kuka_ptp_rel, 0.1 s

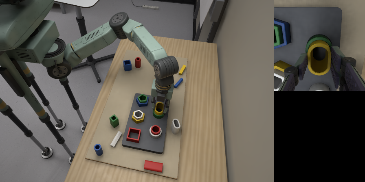R joints -36 112 84 90 68 95 -144, 742 -115 82, 1 0 -100, 100 -5 1, 39. Torso joints 587. Base. Camera 724 -618 820, -10 61 -79, 98 17 0

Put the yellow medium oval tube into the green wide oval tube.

PTP_REL {A1 -0.03, A2 -0.16, A3 0.15, A4 0.18, A5 0.15, A6 -0.20, A7 -0.07}
GRIP(31.2)
